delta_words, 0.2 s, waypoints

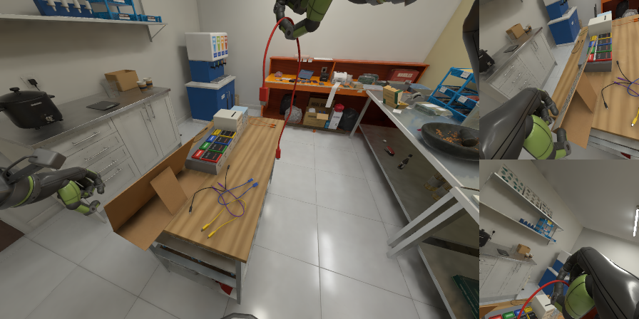R 68 -5 366, -48 69 54, -30 -71 64, 0, tips 18 38 106, 19 51 107, 7 45 63, -10 43 56, -22 42 51. L -345 331 246, 23 97 9, 35 0 -93, 14, tips 18 -27 106, 18 -68 107, 6 -44 75, -10 -40 66, -21 -39 59. Base. Head 4 39. Camera 629, 0 63 78, 100 0 0

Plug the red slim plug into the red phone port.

R right 1 tipaway 0t501509496i502492496m500500501r500500500l501500500 L right 1 tipaway 0 close 1t500500500i500500500m500500500r500500500l499500500 B501467560
